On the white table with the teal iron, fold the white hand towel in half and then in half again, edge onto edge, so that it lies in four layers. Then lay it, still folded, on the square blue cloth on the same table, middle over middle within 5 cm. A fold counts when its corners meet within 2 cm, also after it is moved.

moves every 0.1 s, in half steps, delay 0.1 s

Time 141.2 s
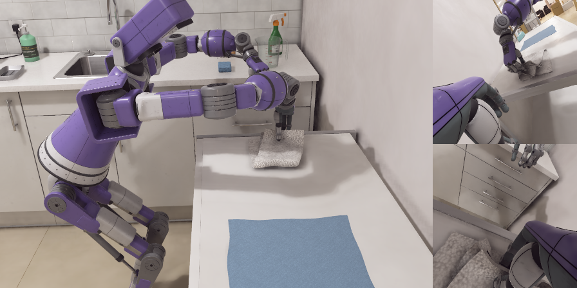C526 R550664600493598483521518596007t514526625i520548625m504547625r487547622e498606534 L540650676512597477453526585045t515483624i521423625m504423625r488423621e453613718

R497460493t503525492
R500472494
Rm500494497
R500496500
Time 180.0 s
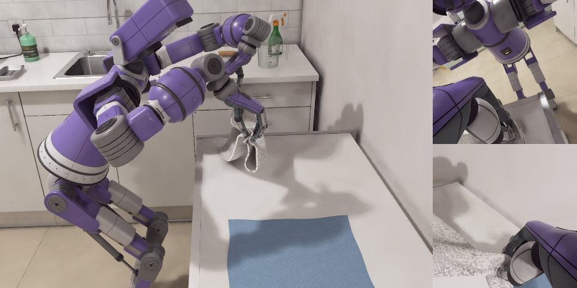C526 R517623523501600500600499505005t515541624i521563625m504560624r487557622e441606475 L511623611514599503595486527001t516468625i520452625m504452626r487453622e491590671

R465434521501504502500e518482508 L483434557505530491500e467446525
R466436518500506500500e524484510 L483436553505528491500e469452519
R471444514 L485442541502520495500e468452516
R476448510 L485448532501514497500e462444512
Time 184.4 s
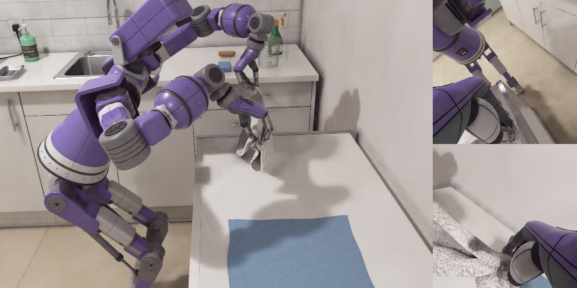C526 R527637529514599498599486502005t515542624i522564626m504561625r487556622e445610476 L530631627534594500594466501002t514469626i519452625m505450626r487453622e486581673

R549568499498500490500 L544562501501500497500
R551570498500500489500 L544562501500500496500
R551568498500500489500e520512507 L546562500e519528479
R549568497499502492500 L546560500e519526473
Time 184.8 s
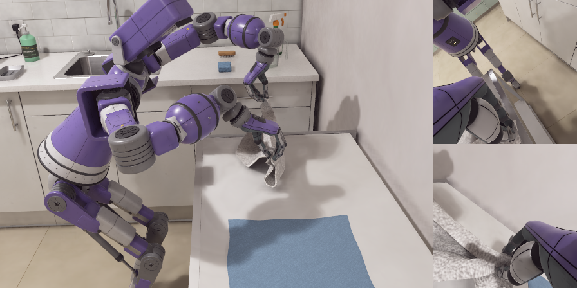C526 R537650529520598498598480502005t515542624i521564626m504561625r487556622e449614477 L539643627536593500593464501002t514469626i519452625m503450626r487453622e490586669

R544562497499502492500 L541556500501498497500
R536554498t502515494 L532544499
R528542499498500496500 L522530502
R521536498i499489497 L516522502
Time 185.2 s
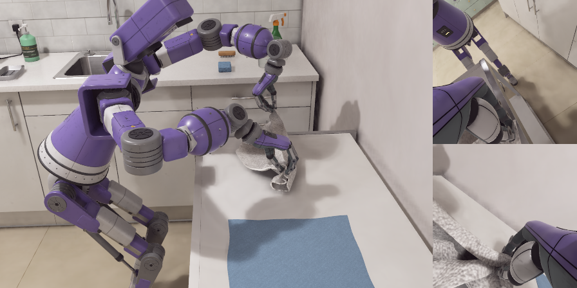C526 R545660529524597497597476501005t515542624i521564626m504561625r487556622e454616479 L546651627537593501593463501002t514469626i519452625m503451626r487453622e493591664

R519534499 L513520501
R518532497 L513520501
R516532498r500501500 L513518501
R512520497t501506497i499494498m500501499r500506500 L509512501
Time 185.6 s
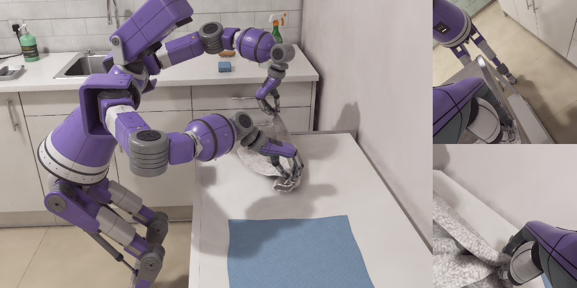C526 R549666530524597497597476501005t515542624i521564626m504561625r487556622e457618480 L548654627537593501593463501002t514469626i519452625m503450626r487453622e494594662

R507510497t500488500i500505499m500509500r500513500
R505506496t500476501i500512500m500515500r500515500
R507506497t500475501i500512500m500514501
R511504500t500482500i500509500r500510500
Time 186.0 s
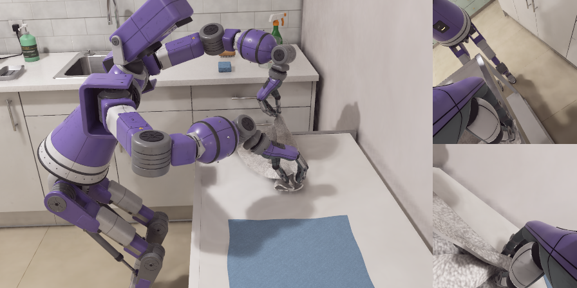C526 R551667529524597497597476501036t515523625i521574625m504574625r487571622e458619481 L549655627537593501593463501002t514468626i519452625m503451626r487454622e494594662

R515502500t500493500m500503500
R520504500i500501500
R524504501
R530504500t500501500i500499500
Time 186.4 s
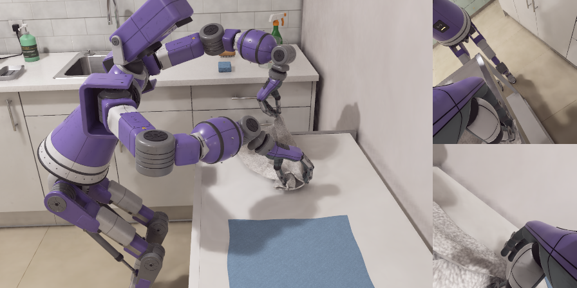C526 R554668529524597497597476501046t515516624i521577625m504577625r487577622e461619482 L549655627537593501593463502002t514468626i519452625m503451626r487454622e494594662

R533502501e520494511
R535502501
R535500501
R535502501
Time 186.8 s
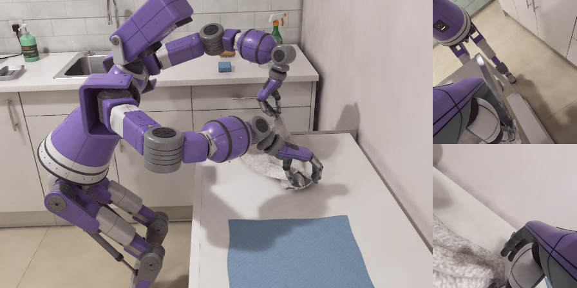C526 R561668529524597497597476501045t515516624i521577625m504577625r487577622e466618485 L549655627537593501593463502002t514468626i519452625m503451626r487454622e494594662

R535500501
R532496499
R529492501
R522480502
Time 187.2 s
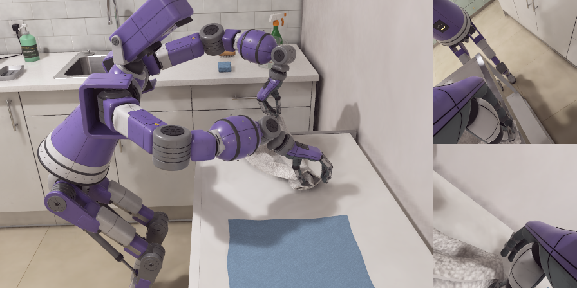C526 R568668529524597497597476502045t515516624i521577625m504577625r487577622e470618489 L549655627537593501593463502002t514468626i519452625m503451626r487454622e494594662

R513468501
R500456500
R488454498500498500500t500497500i500503500m500503500r500503500
R480466493500490506500i500504500r500504500
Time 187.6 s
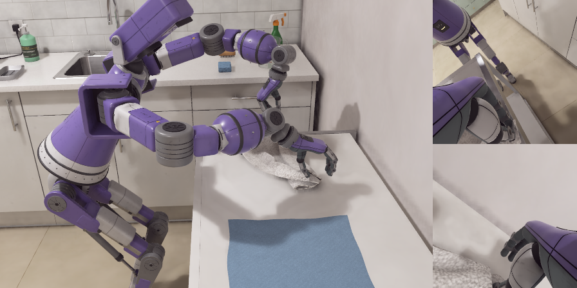C526 R569660529524597497597476502046t515516624i521577625m504578625r487578622e470616489 L549655627537593501593463502002t514468626i519452625m503451626r487454622e494594662

R477482486499482513500t500497500r500503500e481478486
R471492482500476520500
R471492482500474522500
R480492489500482515500
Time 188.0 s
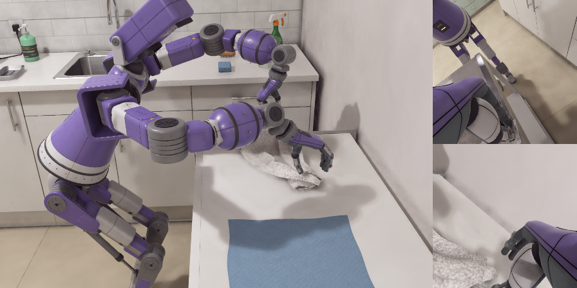C526 R563657526513599499598488517051t515514624i521580625m504580625r487581622e467612486 L549655627537593501593463502002t514468626i519452625m503451626r487454622e494594662

hold
hold
hold
R488498492499490509500
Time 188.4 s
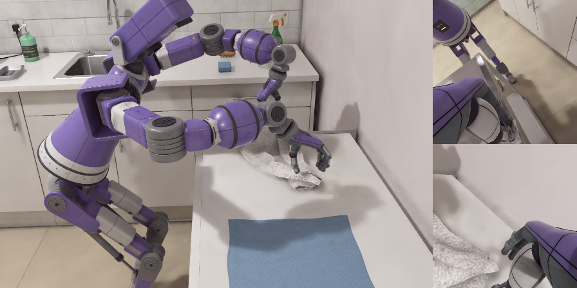C526 R562657526510599500597490520051t515514624i521580625m504580625r487581622e467612486 L549655627537593501593463502002t514468626i519452625m503451626r487454622e494594662

R478494488500480515500
R479492485500480515500
R485496491500486511500
R492498497
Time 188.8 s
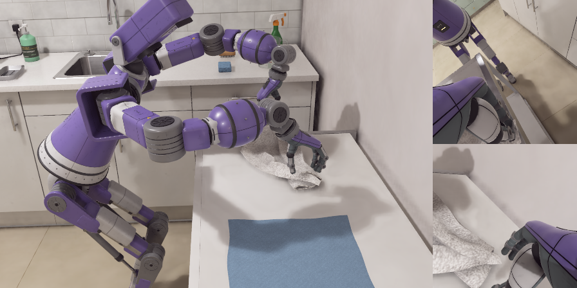C526 R558656524501600500595499532051t515514624i521580625m504580625r487581622e466611486 L549655627537593501593463502002t514468626i519452625m503451626r487454622e494594662

hold
hold
hold
R510502518500506500500t500495500i500505500m500505500r500505500
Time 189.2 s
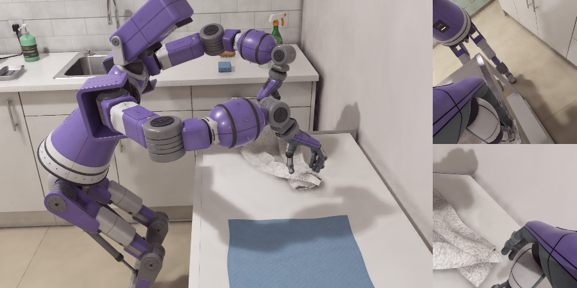C526 R557656524500600500595500533051t515514624i521580625m504580625r487581622e466611486 L549655627537593501593463502002t514468626i519452625m503451626r487454622e494594662

R520506537501512502500t500491500i500509500m500509500r500509500
R527512554499518503500
R529514555499520503500
R521520541498514501500e530498526
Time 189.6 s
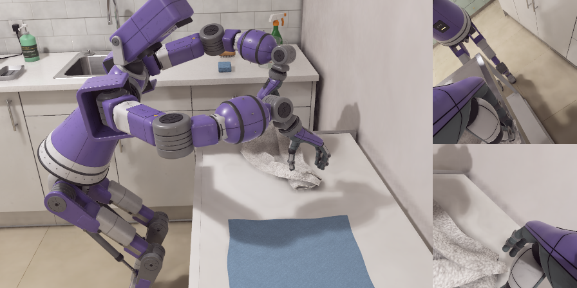C526 R562658533498600500598502522068t515505624i521589625m504589625r487589622e473611491 L549655627537593501593463502002t514468626i519452625m503451626r487454622e494594662

R511524521500506500500e514498514
R503528507
R501528502
R499522498
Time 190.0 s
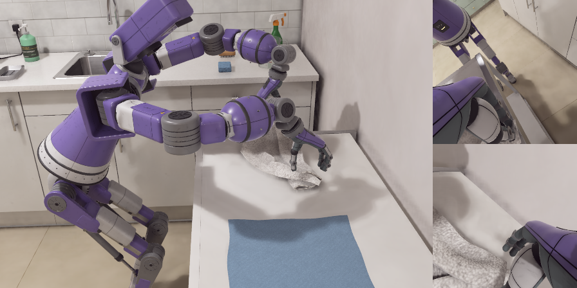C526 R563663536498600500598502519069t515505624i521589625m504589625r487589622e476612493 L549655627537593501593463502002t514468626i519452625m503451626r487454622e494594662

hold
hold
hold
hold
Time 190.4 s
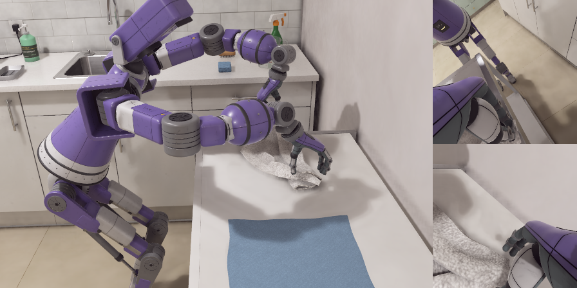C526 R563664536498600500598502519069t515505624i521589625m504589625r487589622e475612493 L549655627537593501593463502002t514468626i519452625m503451626r487454622e494594662

R502498504t500506500i500494500m500495500r500495500
R502496506
R505496507i500494500m500495500r500495500
R505500502t500504500i500494500m500495500r500495500
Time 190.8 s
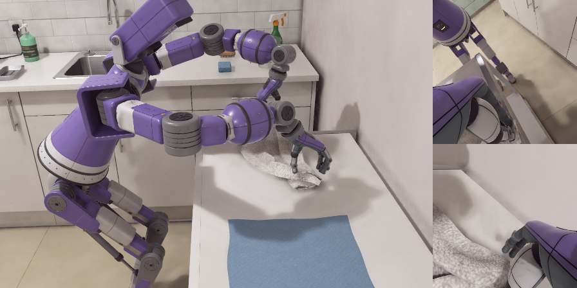C526 R564663536498600500598502519059t515510624i521584625m504584625r487585622e476612494 L549655627537593501593463502002t514468626i519452625m503451626r487454622e494594662

R507500501t500504500i500495500m500495500r500495500
R507500501t500504500i500495500m500495500r500495500
R507500501t500504500i500495500m500495500r500495500
R507500501t500504500i500495500m500495500r500495500
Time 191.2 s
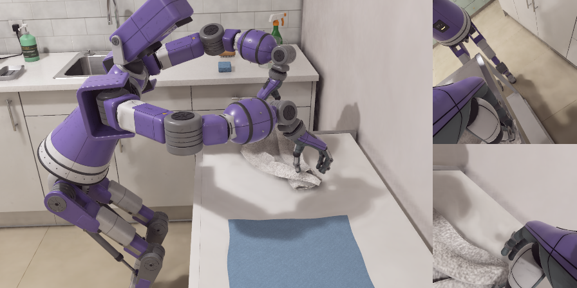C526 R565663537498600500598502519048t515514624i521577625m504578625r487579622e477612494 L549655627537593501593463502002t514468626i519452625m503451626r487454622e494594662

R507500501t500504500i500495500m500495500r500495500
R507500501t500504500i500495500m500495500r500495500
R505500502t500504500i500495500m500495500r500495500
R505500502t500504500i500496500m500495500r500495500
